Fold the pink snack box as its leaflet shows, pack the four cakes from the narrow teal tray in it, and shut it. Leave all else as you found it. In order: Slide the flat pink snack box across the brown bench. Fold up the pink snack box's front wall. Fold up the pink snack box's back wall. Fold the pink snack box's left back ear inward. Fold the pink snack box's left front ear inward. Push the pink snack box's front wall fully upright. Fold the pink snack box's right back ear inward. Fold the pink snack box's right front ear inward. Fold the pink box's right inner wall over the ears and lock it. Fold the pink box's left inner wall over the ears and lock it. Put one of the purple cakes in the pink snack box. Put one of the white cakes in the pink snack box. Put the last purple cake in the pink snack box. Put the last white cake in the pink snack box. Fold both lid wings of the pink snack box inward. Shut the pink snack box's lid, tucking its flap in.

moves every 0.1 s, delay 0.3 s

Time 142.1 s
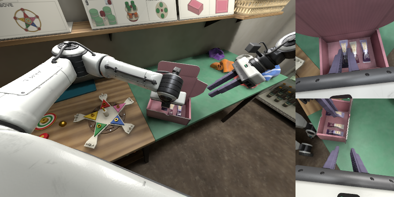C549 R578583336450586512528502596040e618524253 L525602334514586550596500473016e445534321 E518549

L500508500
L500502500
hold
hold
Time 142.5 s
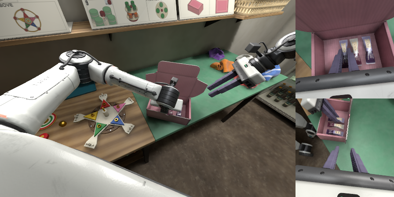C549 R578583336450586512528502596040e618524253 L526612335514586550596500473016e446539320 E518549

hold
hold
L499477499
L497455498500500500514
